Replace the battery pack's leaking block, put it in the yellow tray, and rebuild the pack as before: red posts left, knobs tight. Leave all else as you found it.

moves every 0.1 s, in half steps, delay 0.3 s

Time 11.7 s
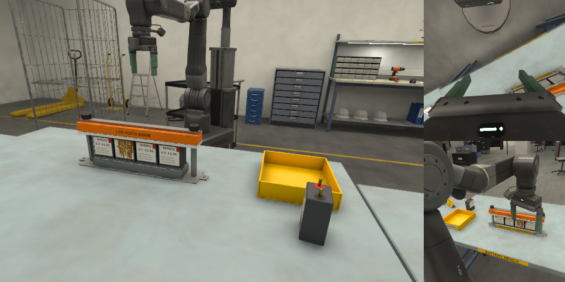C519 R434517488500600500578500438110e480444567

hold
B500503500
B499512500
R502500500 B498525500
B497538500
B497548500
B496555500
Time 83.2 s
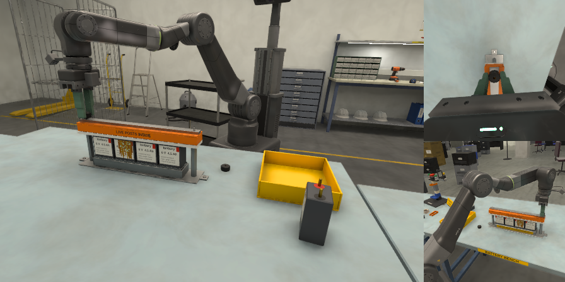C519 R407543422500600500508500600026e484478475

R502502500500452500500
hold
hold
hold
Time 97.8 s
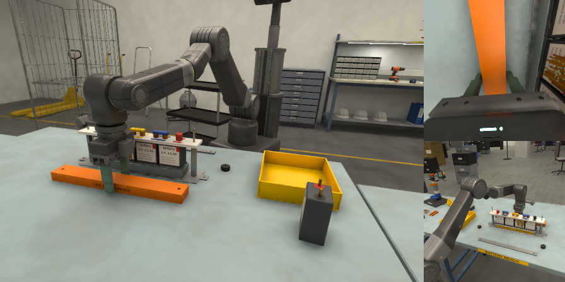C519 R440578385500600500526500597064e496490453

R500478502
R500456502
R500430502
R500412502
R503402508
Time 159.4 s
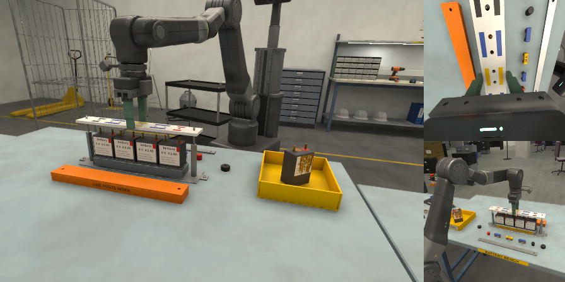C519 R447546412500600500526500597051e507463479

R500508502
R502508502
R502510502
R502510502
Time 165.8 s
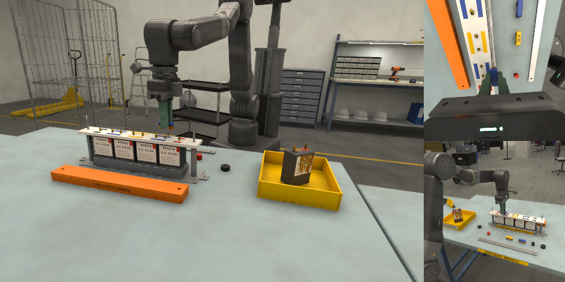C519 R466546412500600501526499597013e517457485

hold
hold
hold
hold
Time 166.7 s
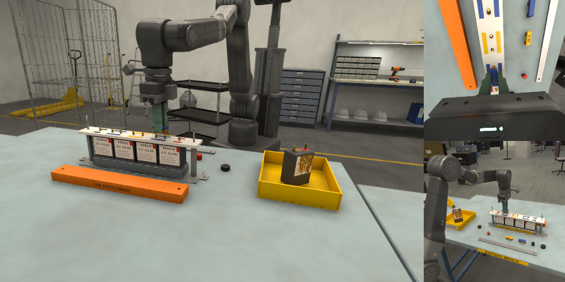C519 R464547407500600500526500597013e515461479

R500514502
hold
hold
hold
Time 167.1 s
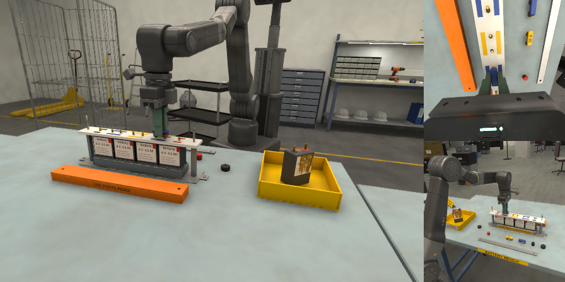C519 R464551407500600500526500597013e515461478

R502508500
R502512500
hold
hold
R500506502
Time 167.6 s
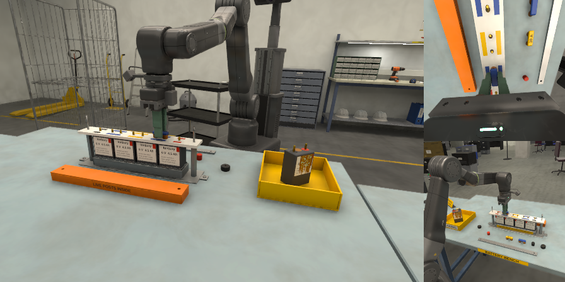C519 R464551407500600500526500597013e514461478

R500502502
hold
hold
R500498502
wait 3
R500498502500500500518
hold
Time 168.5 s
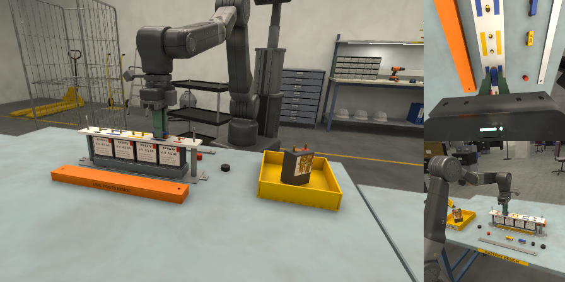C519 R464551407500600500526500597013e514461478

hold
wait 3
R502490502
R503468504
R516456514
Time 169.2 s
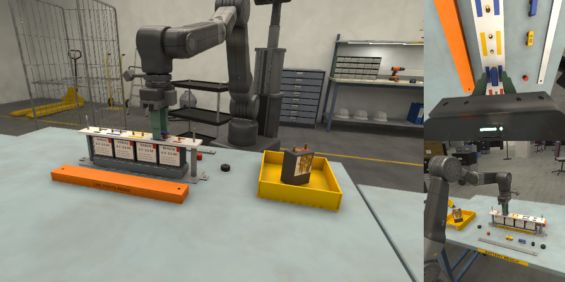C519 R464551407500600500526500597031e514461478

R544466540
R568486561
R577504571
R575524570500500500500
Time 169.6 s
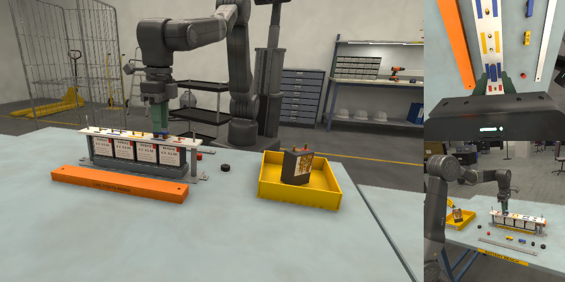C519 R465546408500600500526500597031e516459481

R568546563
R556566552
R540584537
R523588521
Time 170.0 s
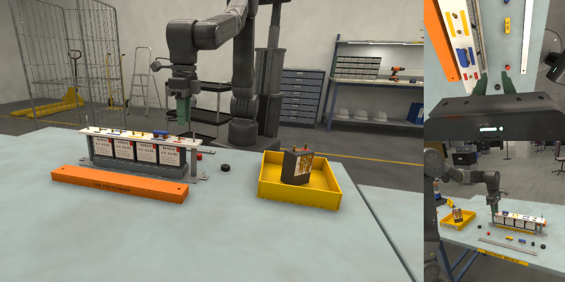C519 R480547422500600500526500597031e525451495

R509572509
R503548504
R500522502
hold
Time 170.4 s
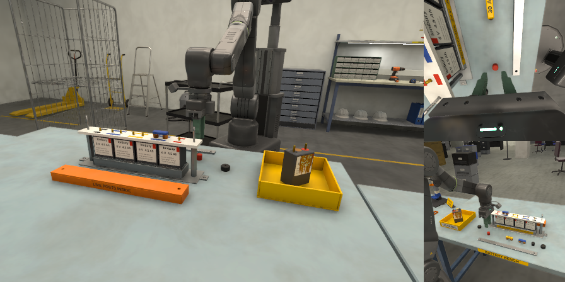C519 R490564431500600500526500597031e527451495

hold
R500512502
R500528502
R500532502
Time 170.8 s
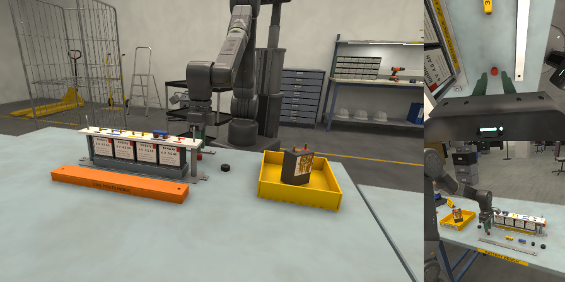C519 R490570431500600500526500597031e526452492

R500526500
R500514500
R500504502
hold
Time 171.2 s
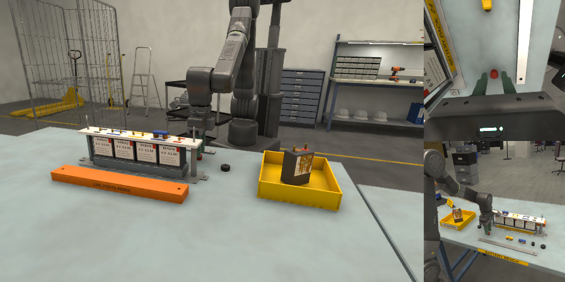C519 R490575431500600500526500597031e525454489

hold
R500498502500500500468
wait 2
R500500502
hold
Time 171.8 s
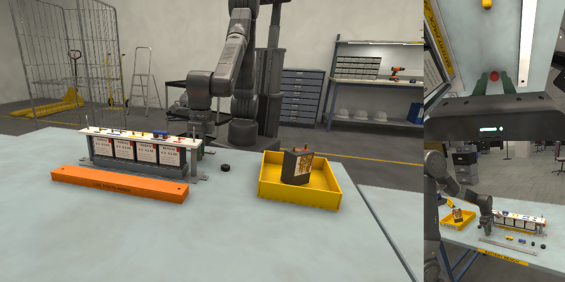C519 R490577431500600500526500597031e525454487

hold
R500496502
R500476502
R500450502
R500424500
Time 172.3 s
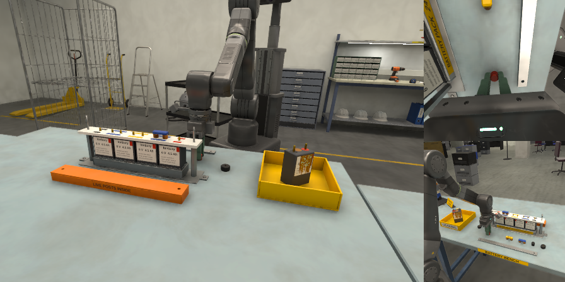C519 R490577431500600500526500597017e525454487

R497406496
R492402485
R485408470
R474430445
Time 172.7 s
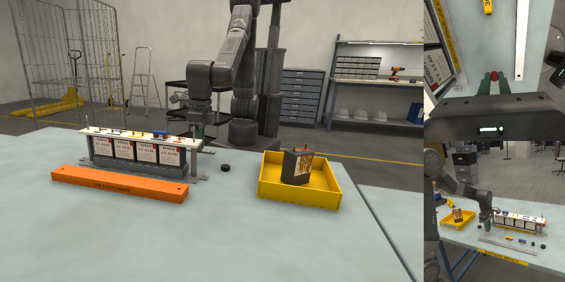C519 R490567431500600500526500597017e527452493

R465452424
R459476413
R459492415
R468506436
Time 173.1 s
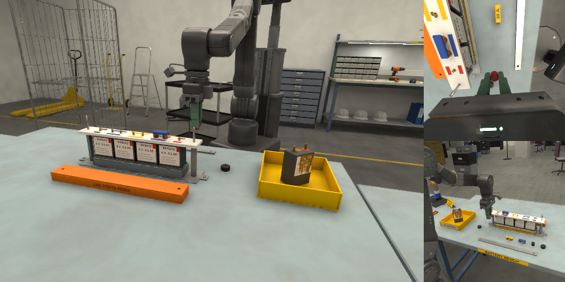C519 R486548424500600500526500597017e527451497

R480512461
R491508483
R497502496
hold
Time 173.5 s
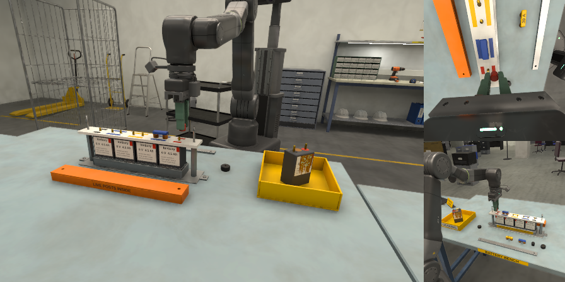C519 R479545407500600501526499597017e522457482

hold
hold
R500506502
R502512502
R502514502
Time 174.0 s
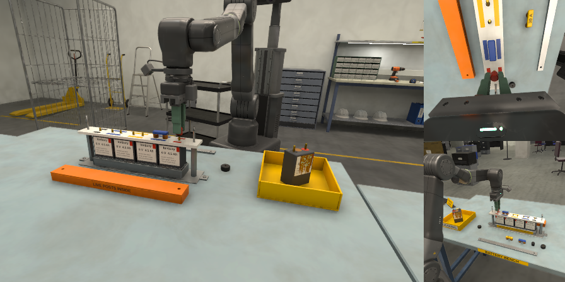C519 R477547404500600500526500597017e521459480

R500512502
R500514502
R500518502
hold
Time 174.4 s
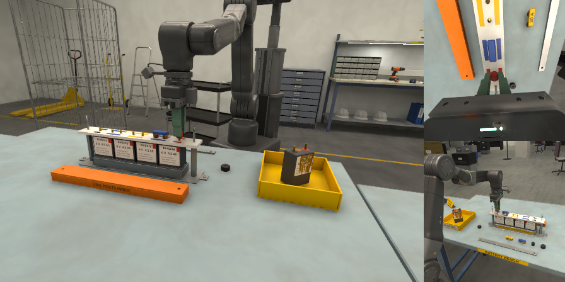C519 R477549403500600500526500597017e521459479

hold
R500510502
R500514502
R500516502
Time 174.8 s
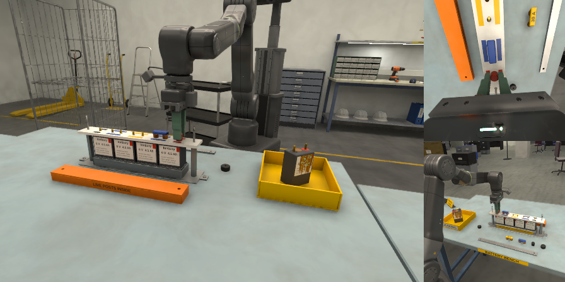C519 R477551404500600500526500597017e520460478

hold
R500510502
R500504502
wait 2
R500498502
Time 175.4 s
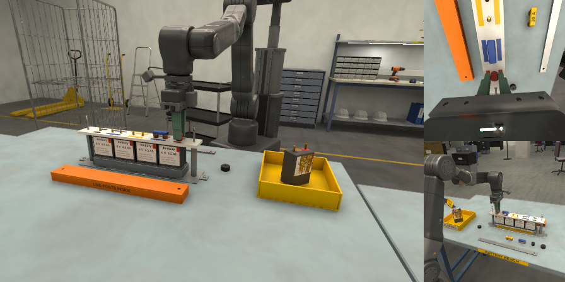C519 R477551404500600500526500597017e520460478

hold
hold
hold
R500498502500500500514
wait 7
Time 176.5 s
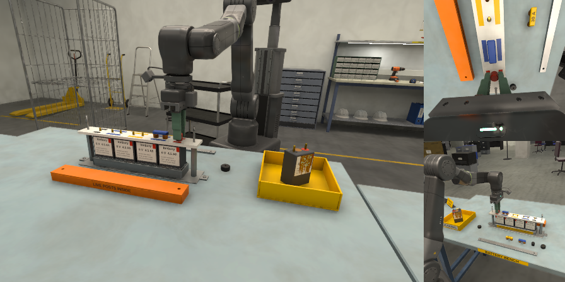C519 R477551403500600501526499597017e520460478

R500490502
R499468504
R486456514
R455464539
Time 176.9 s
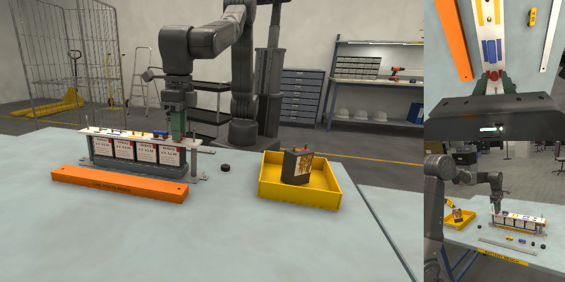C519 R477551404500600500526499597031e520460478

R428480561
R418494571
R416504573
R416508573
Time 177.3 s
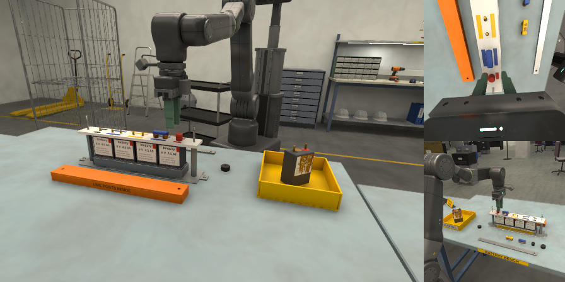C519 R470544409500600500526500597031e519458482

R418508571
R418506571
R416508571
R416508571
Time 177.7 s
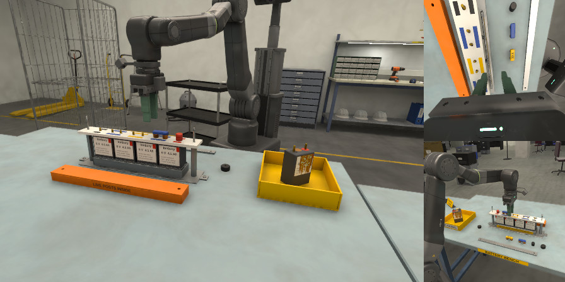C519 R452545424501600500526500597031e513457488

R419518569
R427536563
R437558554
R457580539
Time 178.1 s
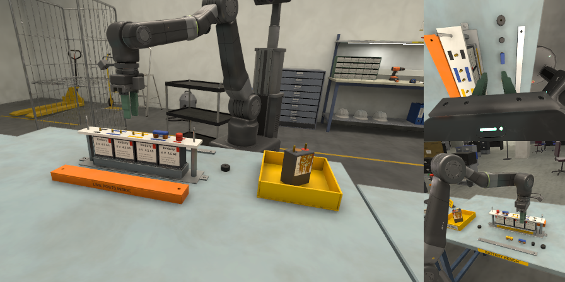C519 R433547439500600500526500597031e504458491

R477586522
R491572509
R501550504
R502522502
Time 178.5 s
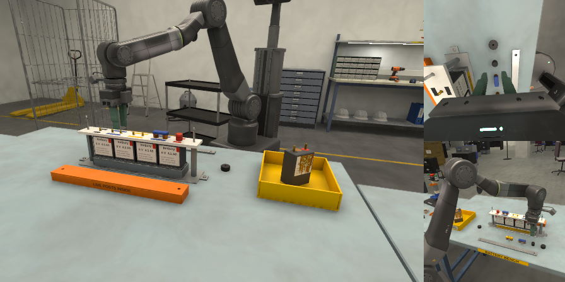C519 R421559448501600500526499597031e494462491

hold
hold
hold
R502514500
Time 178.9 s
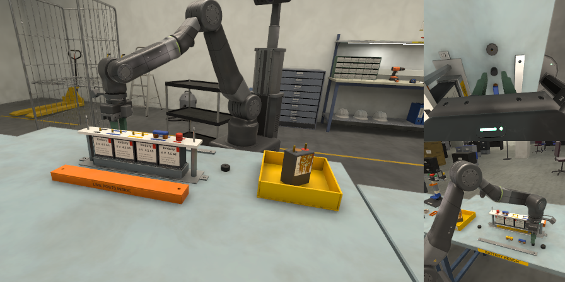C519 R420570450500600500526499597031e490466489

R502528500
R500532500
R502526502
R502514502
hold
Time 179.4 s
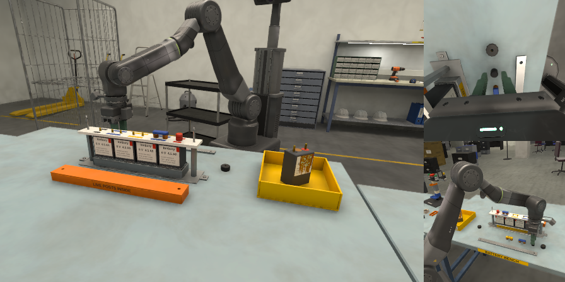C519 R420573449500600500526500597031e489467488

hold
R502498500498500500469
hold
hold
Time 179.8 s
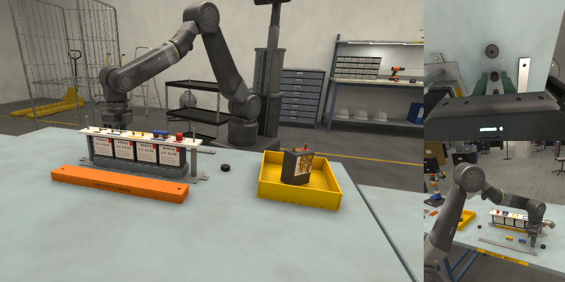C519 R420577450500600500526500597031e488468487

hold
R502496502
R502476502
R500450502
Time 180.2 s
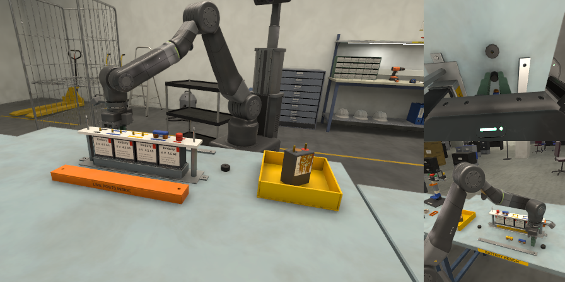C519 R420577449500600500526500597017e488468487

R502422500
R501406496
R499402482
R497408464
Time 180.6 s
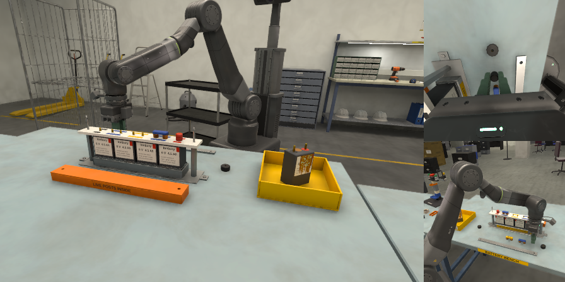C519 R420570450500600500526500597017e490466488

R495430438
R494452418
R494476406
R492490406
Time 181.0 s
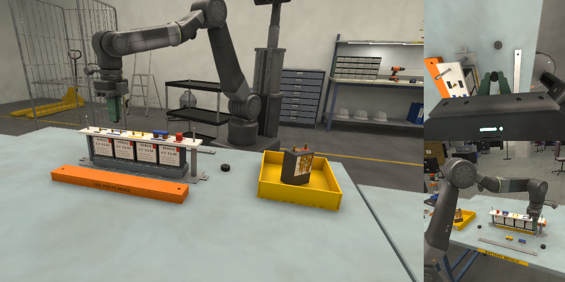C519 R419550444500600500526500597017e494462491

R493504428
R497512454
R501510480
hold
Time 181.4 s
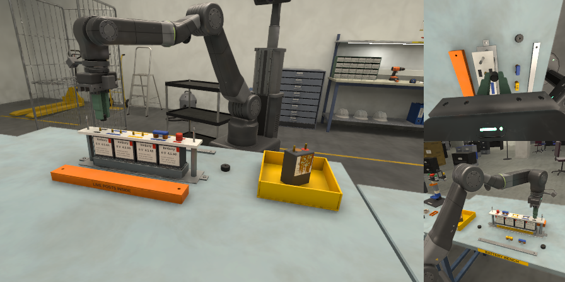C519 R417545424500600500526500597017e491470480

hold
R500498502
hold
R502506502
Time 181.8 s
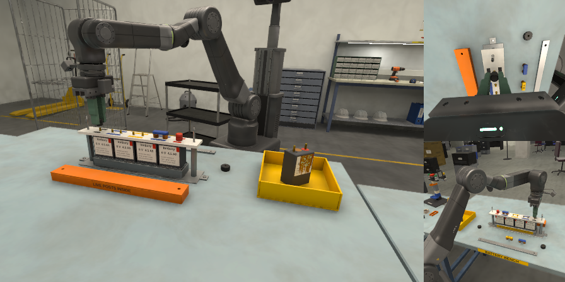C519 R417547420500600500526500597017e490473476

R502512502
R502514502
R500512500
R500512500
R502512502
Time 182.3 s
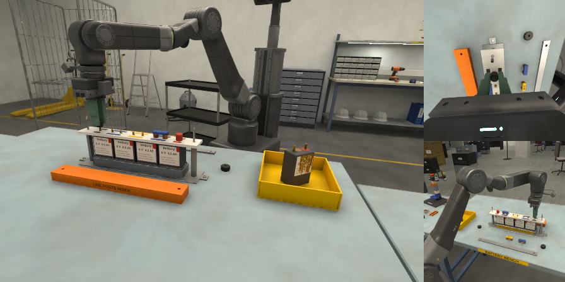C519 R417548420500600500526500597017e489473476

R502510502
hold
hold
R500508502
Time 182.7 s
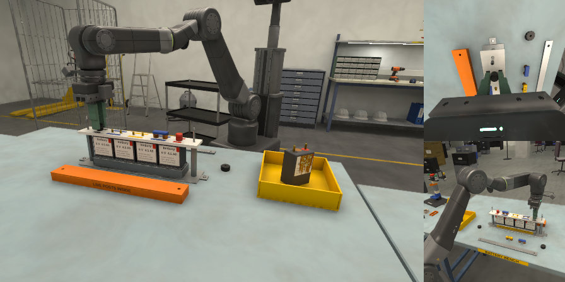C519 R417551420500600500526500597017e489474475

R500512502
R502514502
hold
R502508500
R502504502
R500502502
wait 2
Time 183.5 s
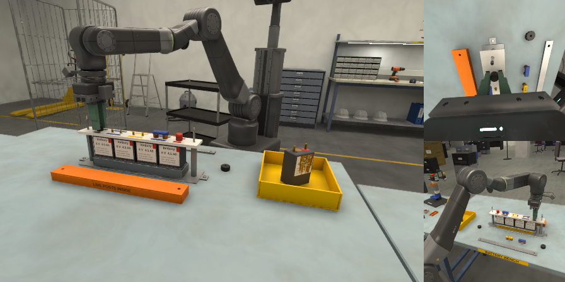C519 R417551420500600500526500597017e489474475

R502502502
R502498502
hold
hold
hold
R500498502500500500514
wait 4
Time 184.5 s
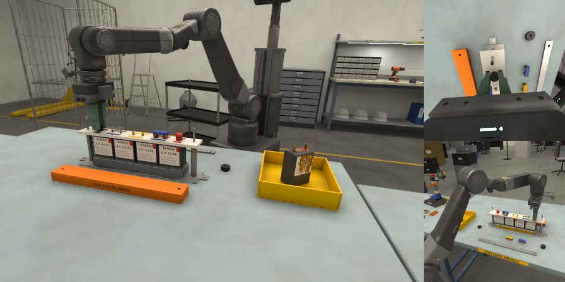C519 R417551420500600500526500597017e489474476

hold
R502490502
R504470501
R512460514
R532468542
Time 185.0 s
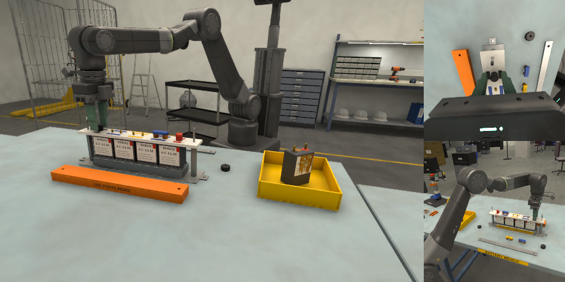C519 R417551420500600500526500597031e489474476

R550484567
R558502580
R558526578
R550550567
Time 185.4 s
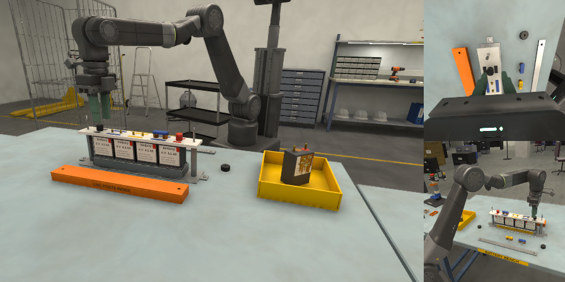C519 R420545424500600500526500597031e492469480

R540570555
R526584537
R515584520
R507568509
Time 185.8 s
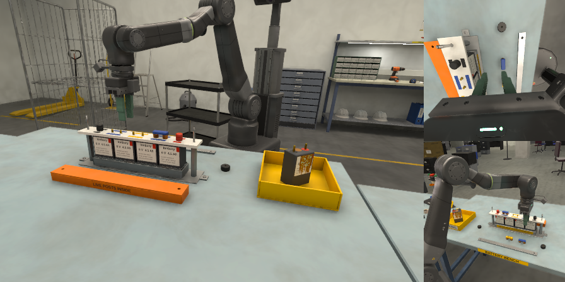C519 R432550440500600499526501597031e502459491

R503544504
R500518502
hold
R502498502
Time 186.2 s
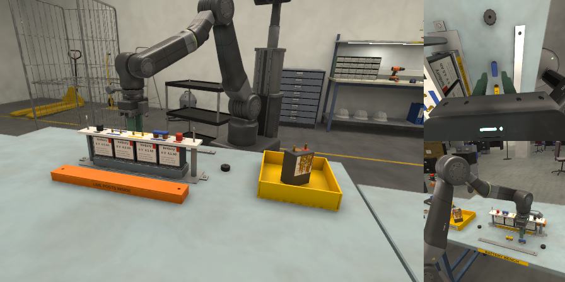C519 R435568445500600500526500597031e500460490

hold
R502504500
R502520500
R500530500500502500500
R500530502
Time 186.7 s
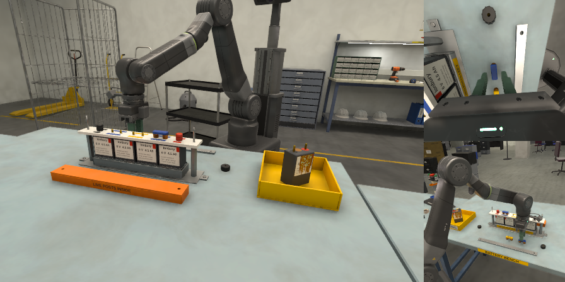C519 R435570445500600500526500597031e499461489

R502522502
hold
hold
hold
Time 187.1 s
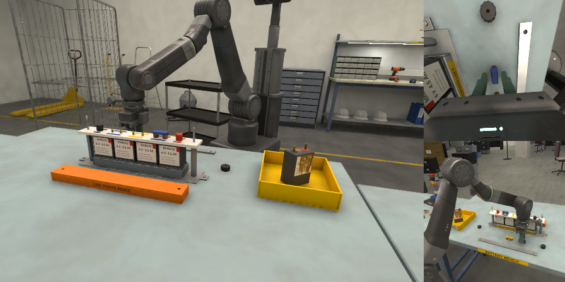C519 R435576445500600500527500596031e497462487

R500500502500500502469
hold
R502498500500500500500
hold
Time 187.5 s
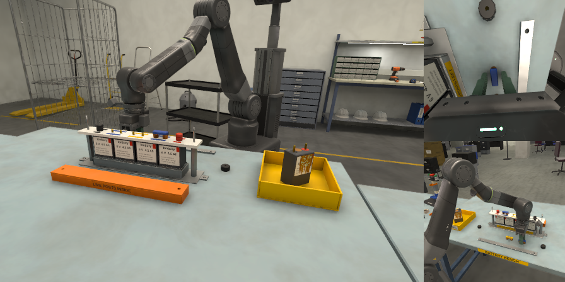C519 R435577445500600500527500596031e497463487

hold
hold
R500490502
R500468502
